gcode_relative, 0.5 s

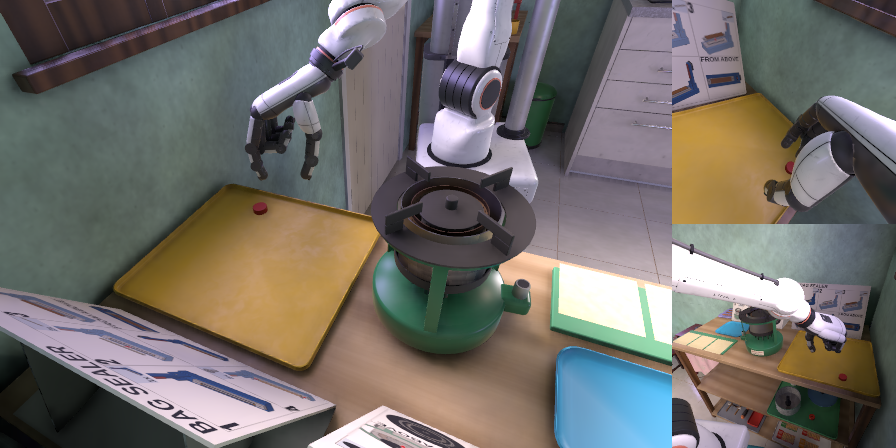R 432 -363 140, 26 -3 -97, 25 -96 9, 38, tips 21 25 177, 22 108 178, 9 62 105, -14 57 94, -30 55 84. Base. Camera 1012 -121 527, -73 -19 -65, -19 98 -6

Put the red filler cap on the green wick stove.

G91 G1 X-24.4 Y-58.0 Z-57.2 A5.3 B0.6 C-25.7 S38.6
